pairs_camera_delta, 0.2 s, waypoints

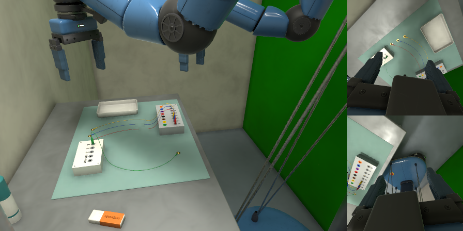R 64 -176 803, 3 89 45, 60 -37 70, 90. L -229 -118 600, 1 87 49, 60 -40 69, 94. Base. Camera 374, -1 -87 -49

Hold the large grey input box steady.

R: position x=-32 y=+33 z=-5 rotation rx=-10.8 ry=+11.4 rz=+1.1 grip=+1 | L: position x=+59 y=+8 z=+25 rotation rx=+0.1 ry=+10.3 rz=+5.9 grip=-63 | base forward=+0 left=+0 turn_left=+0.0
